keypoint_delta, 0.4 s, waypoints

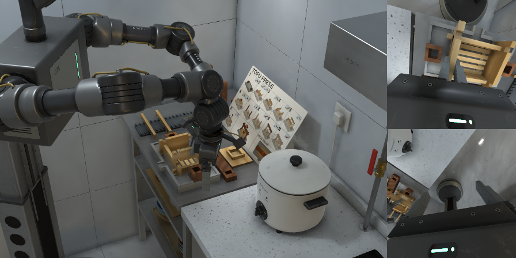R 49 943 1152, 0 100 0, -19 0 -98, 110. L -4 1192 1593, -24 96 -11, -41 0 91, 11. Base. Camera 1316, 0 56 83, 100 0 0

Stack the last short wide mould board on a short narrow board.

R500500501 L499503499506501490497501510 B500500500
